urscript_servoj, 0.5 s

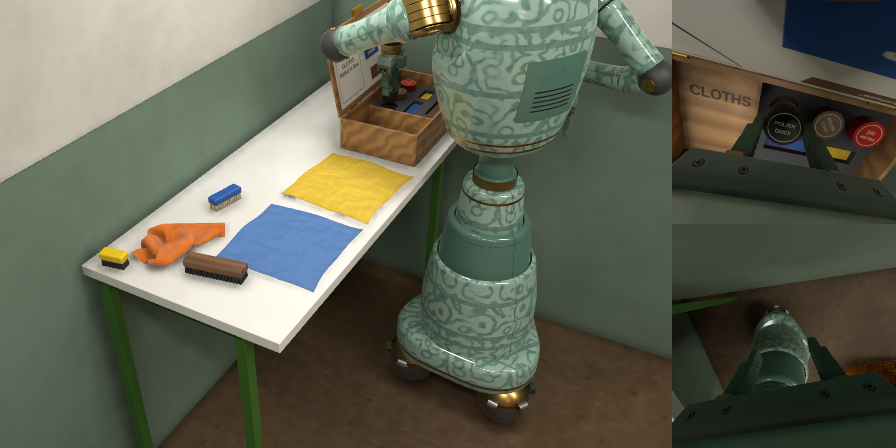R joints -49 20 2 138 45 -101 95, 106 -291 32, 0 0 -100, -77 -64 0, 64. L joints 62 26 -80 94 96 -106 136, 433 97 118, 0 0 -100, 58 -81 0, 53. Torso joints 420. Base. Camera -1387 1198 1075, 73 -37 -57, -45 -89 0
servoj([-0.8511, 0.3506, 0.0350, 2.4026, 0.7864, -1.7671, 1.6540]) # right
rq_move(107) # right
servoj([1.0866, 0.4495, -1.3965, 1.6462, 1.6694, -1.8519, 2.3713]) # left
rq_move(132) # left
set_torso([0.420])
set_base([0.000, 0.000, 0.0000])

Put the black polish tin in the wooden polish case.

servoj([1.0527, 0.4358, -1.3997, 1.6080, 1.6145, -1.8112, 2.3287]) # left
rq_move(155) # left
